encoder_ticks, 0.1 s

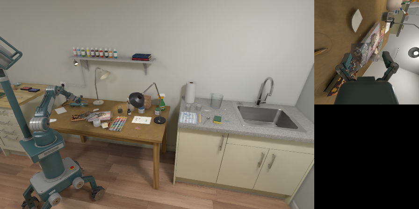R joints -44 59 69 121 -78 37, 574 300 867, 47 -71 -53, 30 -43 85, 70. Base. Camera -282 -1454 1806, 69 55 -47, 63 -78 1
1550,2718,2833,3429,1158,2468,70,0,0,2048

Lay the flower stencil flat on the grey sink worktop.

1550,2718,2834,3429,1159,2468,70,0,0,2048
